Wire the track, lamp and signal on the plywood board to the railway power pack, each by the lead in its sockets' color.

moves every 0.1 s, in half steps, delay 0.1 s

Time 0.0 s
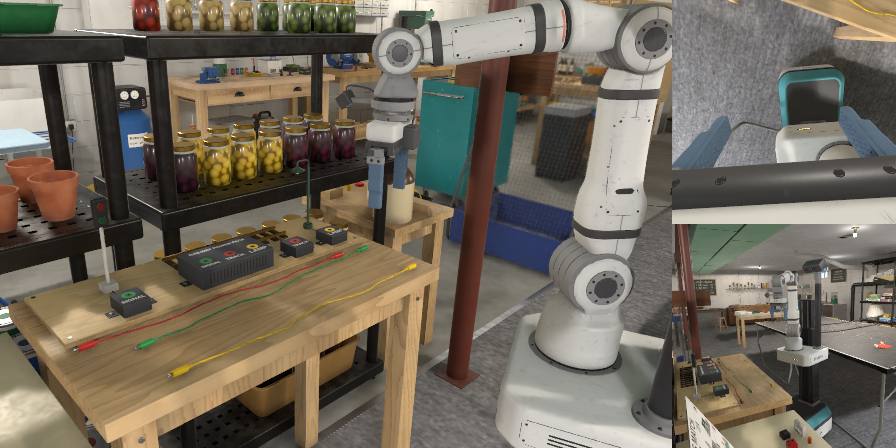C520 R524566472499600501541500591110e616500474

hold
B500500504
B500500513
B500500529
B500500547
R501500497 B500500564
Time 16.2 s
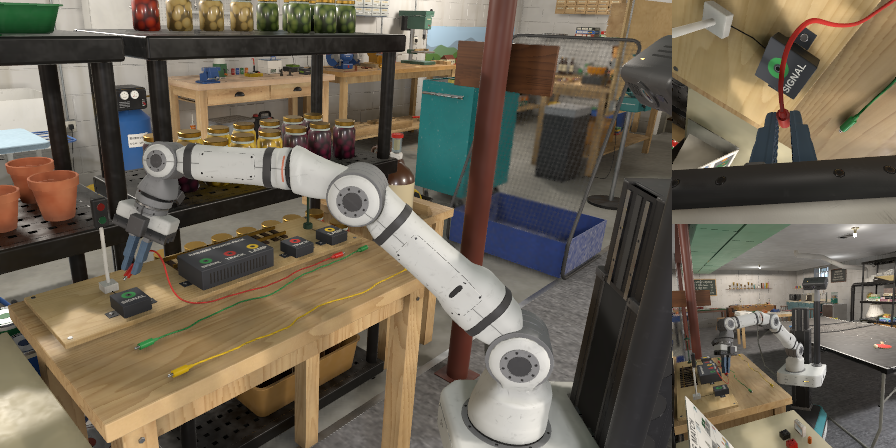C520 R404614500466593492593533485011e513567482

R543486552532476499500
R545488552532476499500
R547490551532478499500
R548490549533478501500
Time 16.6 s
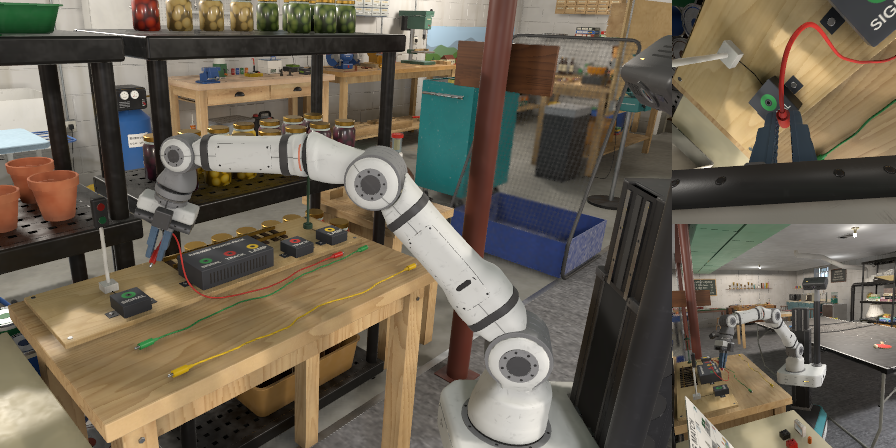C520 R411612509466594505594534506011e519561482

R550490549532478499500
R550492547532478499500
R548494547532478499500
R548494549532478499500
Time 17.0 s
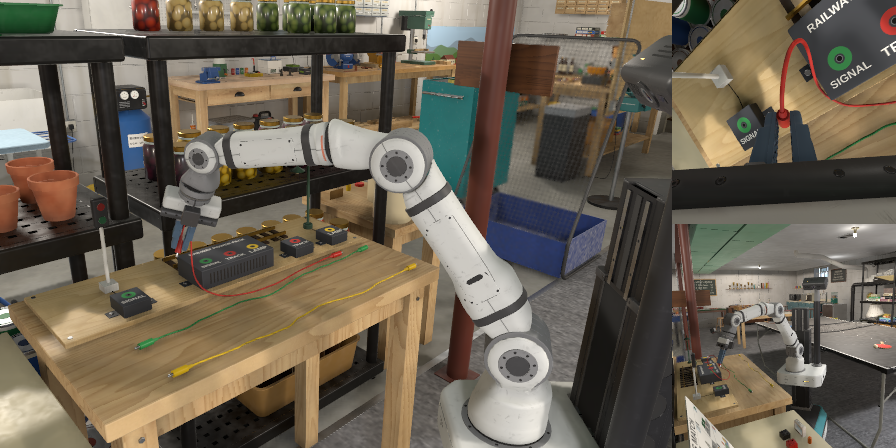C520 R423610521464590523591529531011e532550480

R547498551532478499500
R545502552532478499500
R543506552532478499500
R539510555532478499500
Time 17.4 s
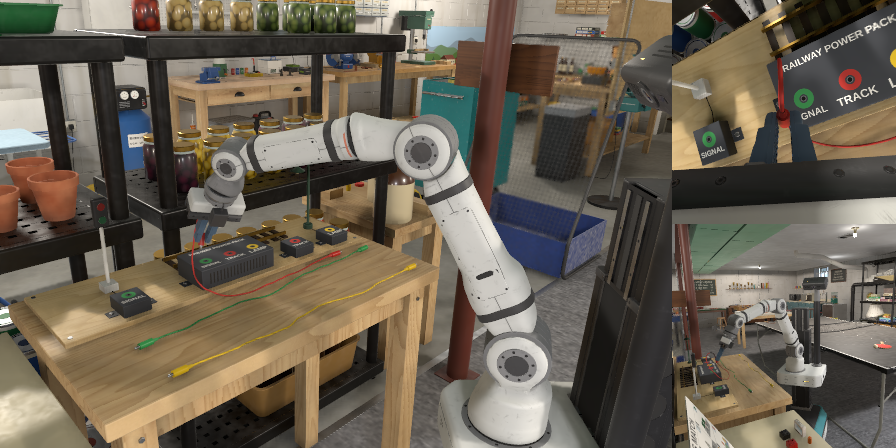C520 R432610531459583537584519551012e542545479

R535514555530478499500
R529518552528478500500
R524520547526482500500
R516520540522484501500
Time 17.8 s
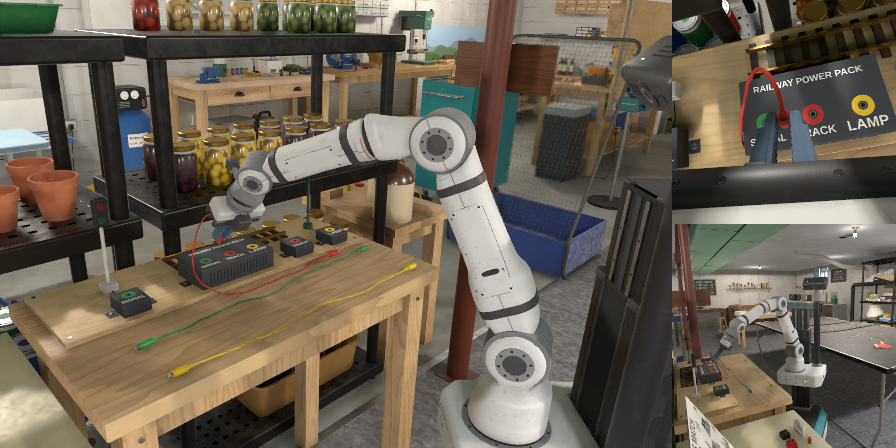C520 R438614541454576546576507564012e546543480

R511518533516488499500
R508516527510494500500
R503512520
R502506510
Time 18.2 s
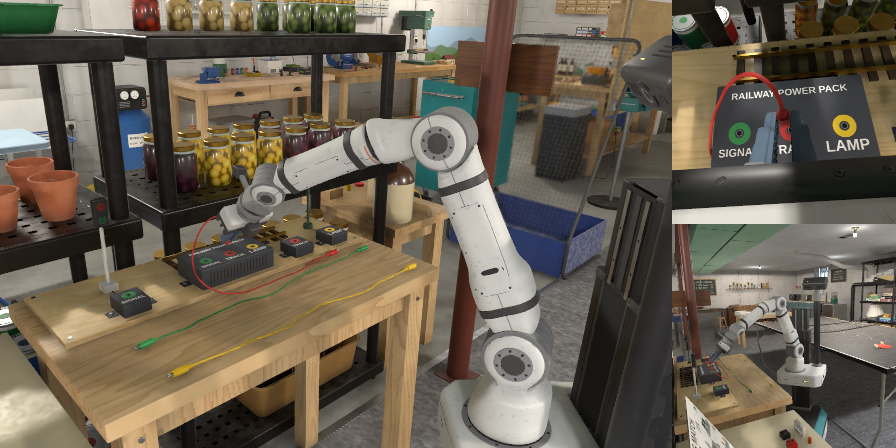C520 R440617548450571550571500570012e547543481

hold
hold
hold
hold
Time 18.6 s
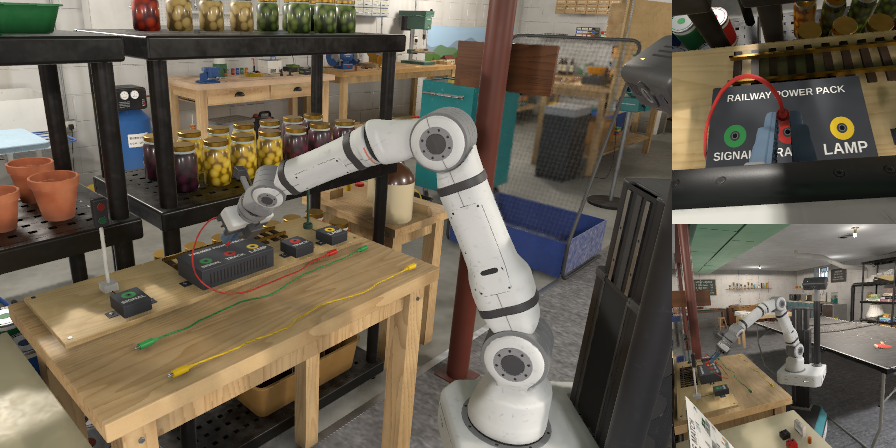C520 R440618548450571550572500570012e547543482

R506506497500500498500
R511512494501502496500
R509512494
R504508497
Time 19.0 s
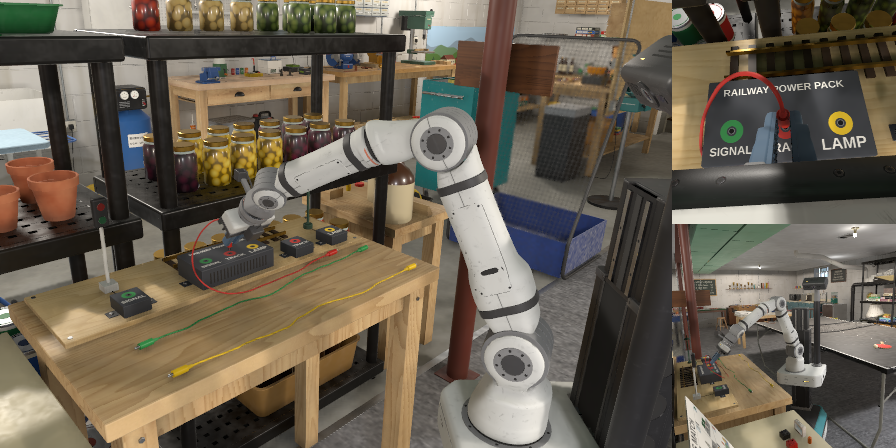C520 R441620547452571551572499569012e547543481

R500512502
R500514502
R500510500
hold
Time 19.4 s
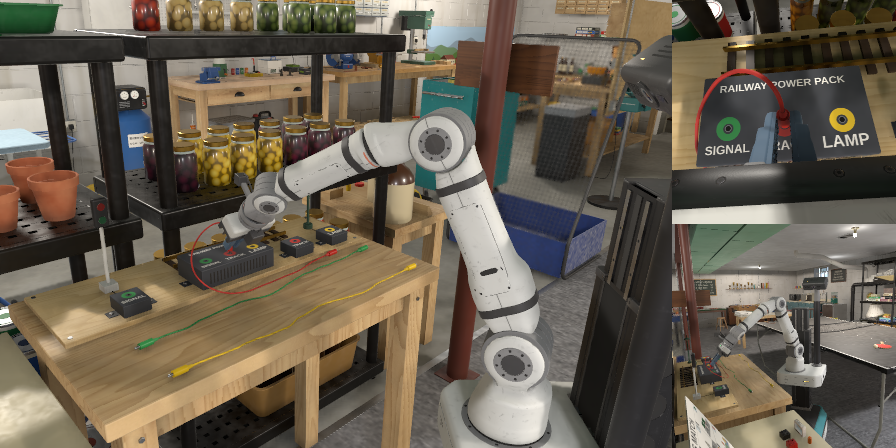C520 R441622548452571551572499569012e546543482

hold
hold
hold
R502510500
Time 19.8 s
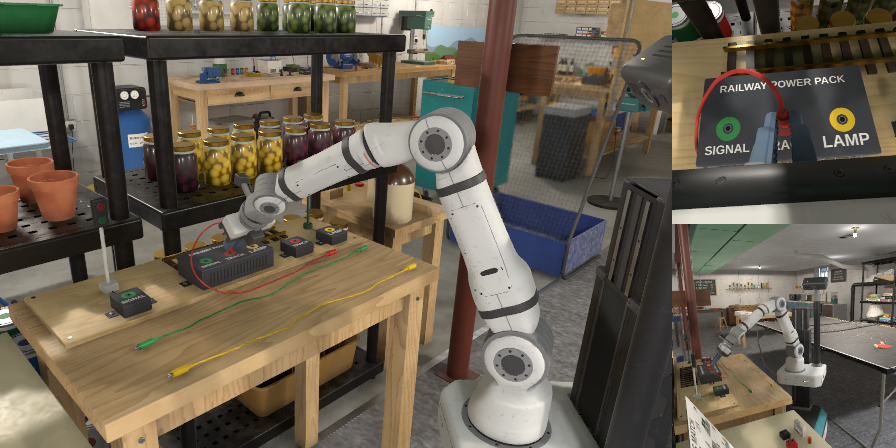C520 R441622548452571552572499569012e546543482

R500518500
R502522500
R502522500498500498500
R502522500
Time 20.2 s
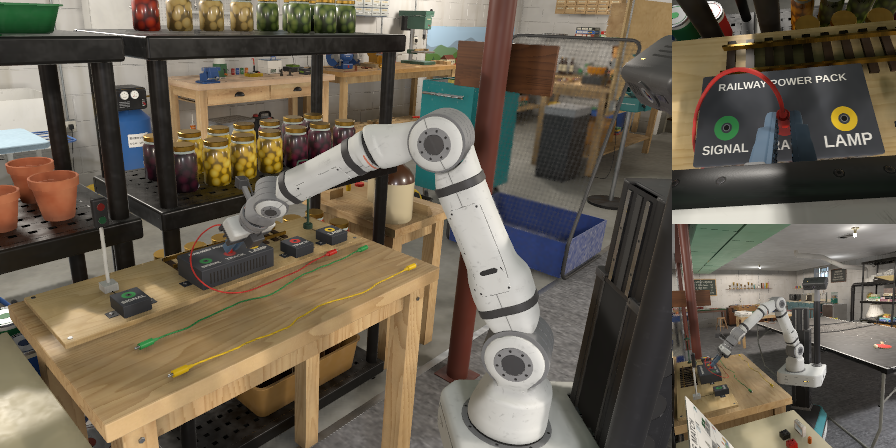C520 R441623548451570552572499569012e546544482

R502522500
R502526500
R502528500
hold
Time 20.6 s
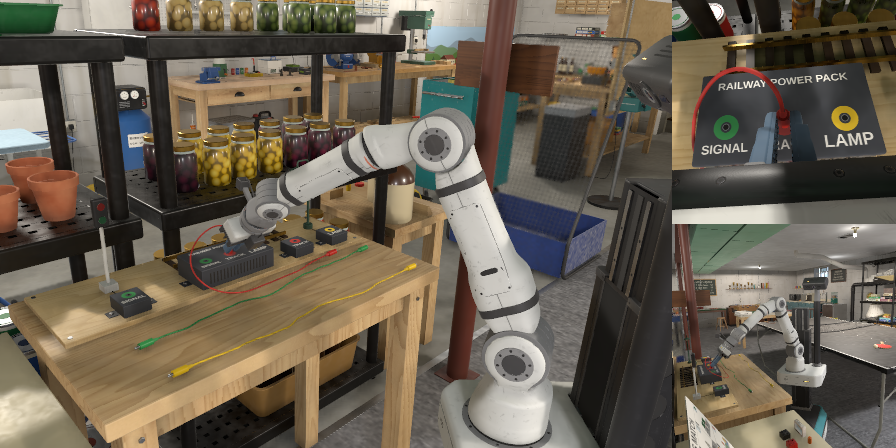C520 R441623548450569552572500570012e546544482

hold
R502518500
R502508500
R502502498
